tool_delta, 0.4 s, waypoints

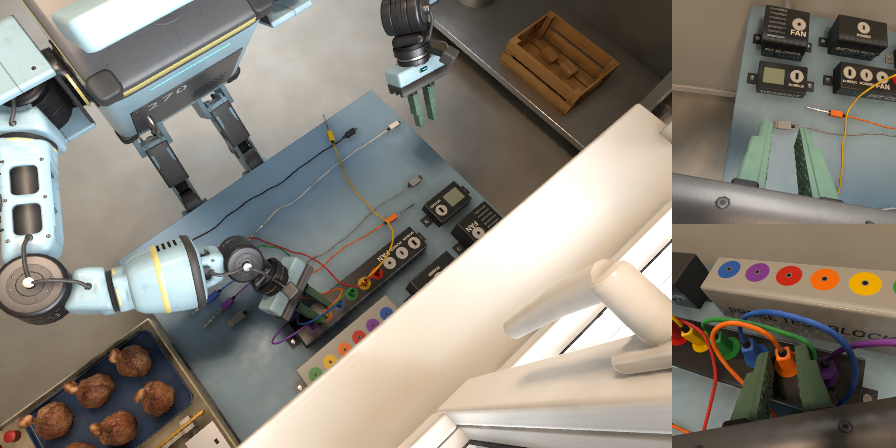R -4 925 199, 69 66 -30, -40 1 -92, 21. L 205 791 570, 31 82 -48, -83 -1 -56, 22. Base. Camera 991, 2 92 39, 100 -3 0

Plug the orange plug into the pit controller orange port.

R488495441501480482501 L500500500 B500500500
